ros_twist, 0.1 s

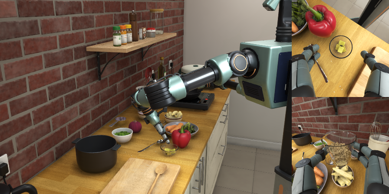R 697 110 1128, 31 94 -14, 95 -32 0, 57, tips 0 -38 146, 12 37 147, -12 35 147. L 348 398 1003, -11 -47 -87, -97 23 0, 105, tips 0 62 146, 12 -61 147, -12 -61 146. Camera -860 1004 1615, 88 -37 -29, -40 -92 -2

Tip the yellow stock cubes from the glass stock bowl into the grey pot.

right_twist: {linear: {x: 0.000, y: 0.000, z: 0.000}, angular: {x: 0.00, y: 0.00, z: 0.00}}
right_gripper: {position: 0.042}
right_thumb: {thumb_x: 0.000, thumb_y: 0.000, thumb_z: 0.000}
right_index: {index_x: 0.000, index_y: 0.000, index_z: 0.000}
right_middle: {middle_x: 0.000, middle_y: 0.000, middle_z: 0.000}
left_twist: {linear: {x: -0.012, y: -0.020, z: -0.106}, angular: {x: 0.00, y: 0.00, z: 0.00}}
left_gripper: {position: 0.105}
left_thumb: {thumb_x: 0.000, thumb_y: 0.000, thumb_z: 0.000}
left_index: {index_x: 0.000, index_y: 0.000, index_z: 0.000}
left_middle: {middle_x: 0.000, middle_y: 0.000, middle_z: 0.000}
